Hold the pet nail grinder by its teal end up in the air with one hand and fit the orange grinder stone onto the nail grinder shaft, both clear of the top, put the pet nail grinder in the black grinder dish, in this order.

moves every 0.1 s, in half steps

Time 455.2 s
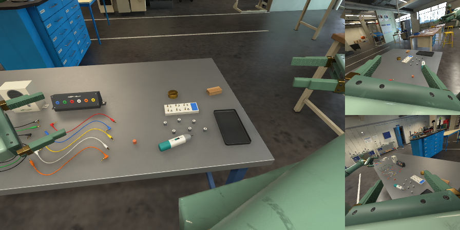C543 R573557349411517542543504590110e659585277 L426575333574508567560540430110e412578229

R500500500500500500494 L500500500500500500492
R486508499501496494500 L504504502496498501500
R463524499500490487489 L508514506487492503491
R443536500501484479500 L512522511479488507500
R432544502502480475493 L516526513476486509492
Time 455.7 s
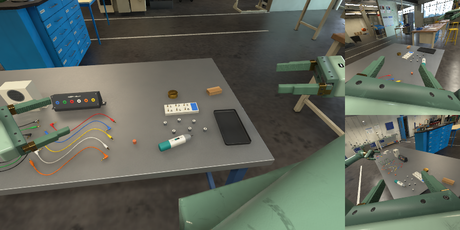C543 R564563349410527533534499594091e662580285 L428579335569518570563534430085e412577228

R426550501501478473500e505440597 L519530513472484510500
R429550499500480472500e476476597 L517532514471484509500
R429552502500480469494e449508599 L517532514471484509492
R426550501501478470500e431522596 L519530513472484510500
R425550500501478470494e420522592 L519530513472484510491
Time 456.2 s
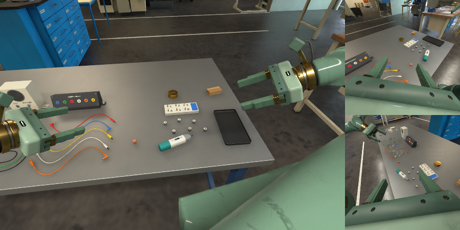C543 R546576350414549518516492598085e654576311 L433587339557540572570523432077e407567227

R425552500500478469500 L517530512471484509500
R426552501500478469493 L516532510469482510492
R426550501501478470500 L516532510469482510500
R425550500503476469494 L518530509471484509492
R425550500503476469500 L518530509471484509500
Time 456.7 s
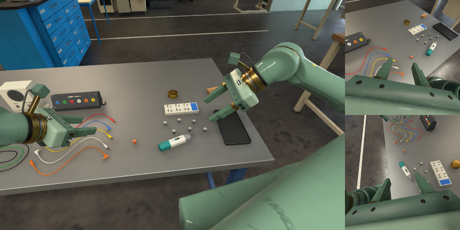C543 R523592350432573500489490599066e629577332 L438596342540565564579510440052e404561234

R426550501501478470493 L518530509469482510491
R426550501500478469500 L518530509470482511500
R426550501502478467494 L519530508472484510492
R426548501501478470500 L519528508471484509500
R430550500503478472500 L516528507471482509500
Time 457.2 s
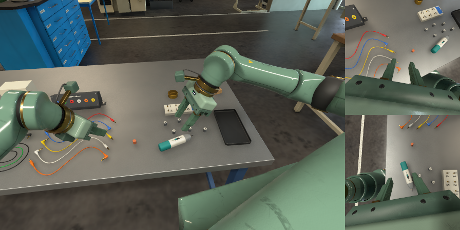C543 R504606351456589488467496594053e601571344 L443605345524584548587503451035e406567248

R435556499502480475500 L518526506472484510500
R448560499502486480500 L518522506474486509500
R468560495e448518484 L515518506478488508500
R483552496502498499500e476528483 L513516503484490506500
R493538495e491522489 L511510501488494505500
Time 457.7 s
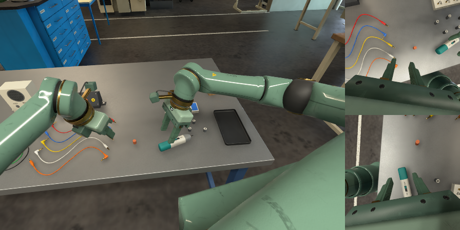C543 R494621351468594485458500591053e582571342 L447611346513594533592500462035e410569262

R496520495e495512494 L507506499491496502500
R497508497500500500500e497506497
hold
hold
hold
hold
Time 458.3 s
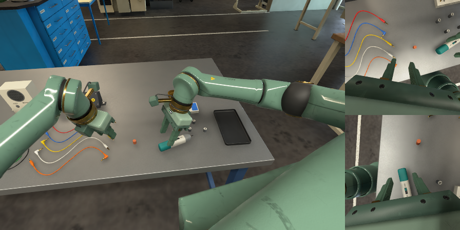C543 R493623351468594485458500591053e581572341 L447611346512595530593500463035e411569264

R497514497 L500500500
R493528495
R492534494
R489534493500500500495
R491530495
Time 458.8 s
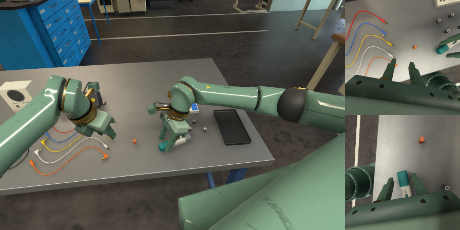C543 R491631349468594485458500591048e579576339 L447611346512595530593500463035e411569264

R492524496500500500494
R495518497
R497512497
R499506498
hold
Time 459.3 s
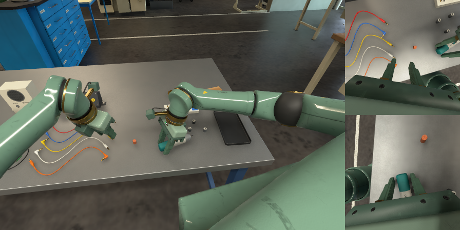C543 R490635349468594485458500591042e577578338 L447611346512595530593500463035e411569264

hold
R500498500500500500460
R500498500500500500460
R502498499500500500472
hold
hold
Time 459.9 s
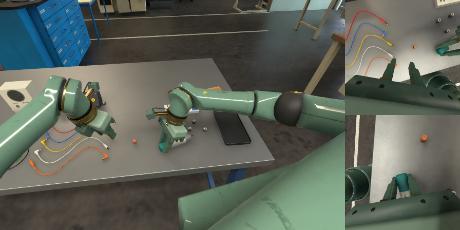C543 R490635349468594485458501591028e577578338 L447611346512595530593500463035e411569264

hold
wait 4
R502468499 L509508505
R502438499501500502500 L518518509
R508418506498504510500 L525524511
R514412514494508518500 L526526512
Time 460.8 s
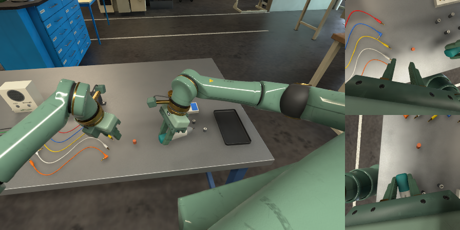C543 R491621350463592485460499592028e580573341 L451615348512595530593500463035e413571266

R521418522492512525500e554502509 L529528513
R522428526490512529500 L530528514
R523434528489514530500 L527526514
R523434528490514532500 L524524514
R524436526491514530500 L522522511
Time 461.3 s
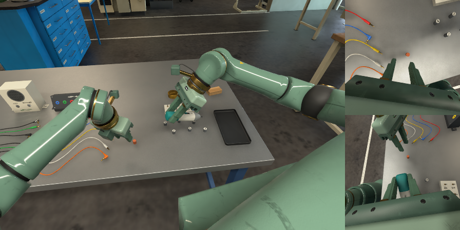C543 R497602357438577484473498596028e596576341 L458623352512595530593500463035e417576271

R523438525490514529500 L518518509
R521446522492512525500 L516514507
R515458519494510521500 L512512505
R510468512496506514500 L508510504
R508478506496504508500 L507506502
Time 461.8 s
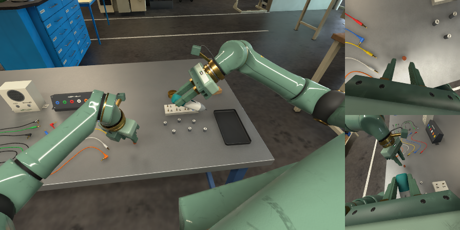C543 R501590362423563486482500598028e605579339 L462627354512595530593500463035e420579274

R504488505
R501496502500500503500
hold
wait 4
L500498497
hold
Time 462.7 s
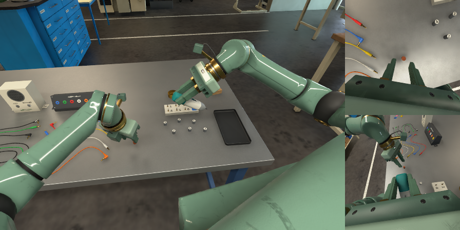C543 R502590363422561486482500598028e605579339 L462627354512594530593500463035e421579274

hold
hold
L507510505
L510522510500500500495
R502500499 L510526510
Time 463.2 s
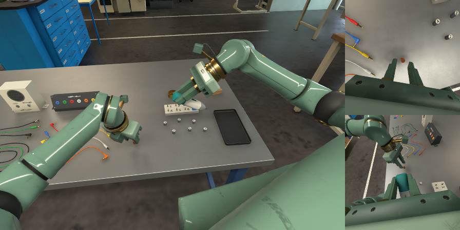C543 R502590363422561486482500598028e605579339 L463630355512595530593500463030e422580275

L505524506500500500494
L501518504
L501510504
L501504502
hold
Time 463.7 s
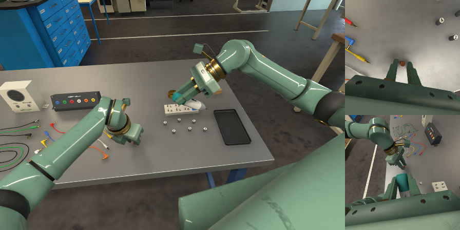C543 R502590363422561486482500598028e605579339 L464634357512595530593500463024e424582275

hold
L502500499500500500476
hold
hold
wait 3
L499468498
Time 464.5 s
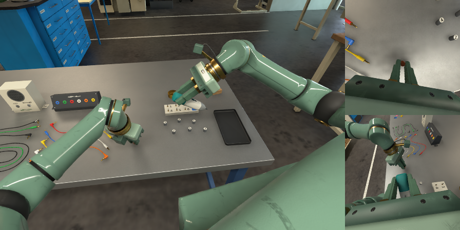C543 R502590363422561486482500598028e605579339 L464634357512595530593500463012e424582276

L502438499502500499500
L508424501505500491500
L513424503509500480500
L515432503513500471500
L518446503516500469500
